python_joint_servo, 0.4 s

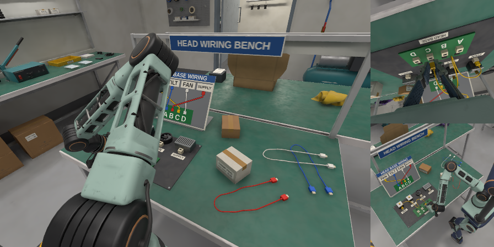R joints -16 62 61 124 -110 80 142, 359 363 868, 63 2 -78, -2 100 1, 17. Torso joints 369. Base. Camera -6 -178 1408, 69 46 -56, 51 -86 -8
arm.servo_j([-0.287, 1.090, 1.062, 2.164, -1.917, 1.396, 2.472])
arm.gripper.move(0.017)
torso.move(0.369)
base.move(0.000, 0.000, 0.000)

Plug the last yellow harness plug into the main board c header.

arm.servo_j([-0.402, 1.111, 0.975, 2.187, -2.006, 1.520, 2.623])
arm.gripper.move(0.000)
